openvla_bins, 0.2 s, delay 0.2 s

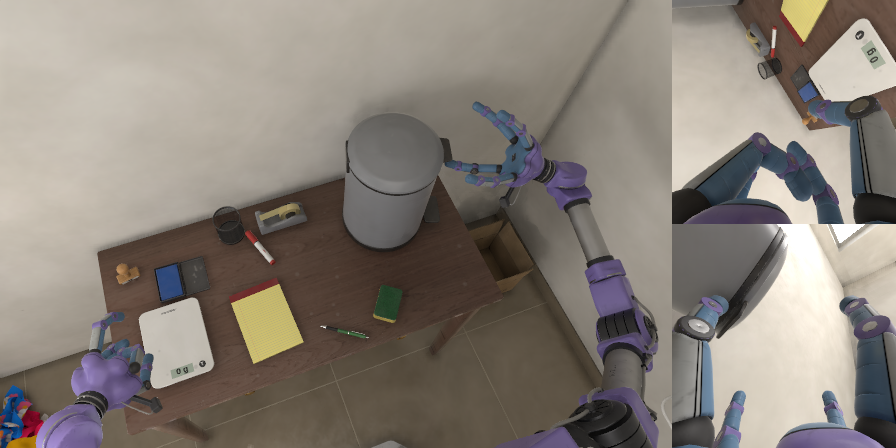R 337 -198 1243, -92 -33 -22, 34 -38 -86, 195, tips 0 -110 179, 109 0 179, 0 109 179, -109 0 179. L -450 257 1142, 6 -45 89, 38 84 40, 100, tips 0 60 179, -26 0 113, 0 -60 179, -19 0 165. Camera 1434, 2 -46 -89

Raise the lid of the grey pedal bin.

129 123 117 131 124 127 255 128 128 128 128 128 128 128 128 128 128 128 128 117 125 139 129 112 143 130 128 128 128 128 128 128 128 128 128 132 128 126
